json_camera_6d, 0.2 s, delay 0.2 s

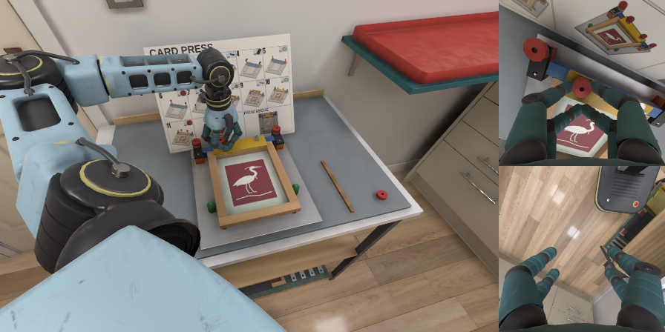R 429 334 216, 0 64 77, -78 -49 40, 70, tips 19 -43 131, 19 43 131, -19 43 131, -19 -43 131. L -74 -64 644, 0 64 77, 79 -47 39, 19, tips 19 17 131, 19 -18 131, -19 -5 127, -19 6 127. Base. Head 46 50. Camera 534, 0 -64 -77
{"right": {"position": [0.429, 0.334, 0.216], "rotation": [-0.631, 0.593, -0.501, -0.776, -0.486, 0.403], "gripper": 0.070, "thumb": [0.019, -0.043, 0.131], "index": [0.019, 0.043, 0.131], "middle": [-0.019, 0.043, 0.131], "ring": [-0.019, -0.043, 0.131]}, "left": {"position": [-0.074, -0.064, 0.644], "rotation": [-0.614, -0.606, 0.505, 0.789, -0.472, 0.392], "gripper": 0.019, "thumb": [0.019, 0.017, 0.131], "index": [0.019, -0.018, 0.131], "middle": [-0.019, -0.005, 0.127], "ring": [-0.019, 0.006, 0.127]}, "base": [0.000, 0.000, 0.000], "head": [0.811, 0.872]}

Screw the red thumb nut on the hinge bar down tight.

{"right": {"position": [0.429, 0.335, 0.216], "rotation": [-0.631, 0.593, -0.500, -0.776, -0.486, 0.403], "gripper": 0.070, "thumb": [0.019, -0.043, 0.131], "index": [0.019, 0.043, 0.131], "middle": [-0.019, 0.043, 0.131], "ring": [-0.019, -0.043, 0.131]}, "left": {"position": [-0.093, -0.062, 0.641], "rotation": [0.420, -0.697, 0.581, 0.907, 0.320, -0.272], "gripper": 0.004, "thumb": [0.018, -0.005, 0.120], "index": [0.019, 0.016, 0.112], "middle": [-0.019, 0.014, 0.115], "ring": [-0.019, -0.013, 0.115]}, "base": [0.000, 0.000, 0.000], "head": [0.810, 0.872]}
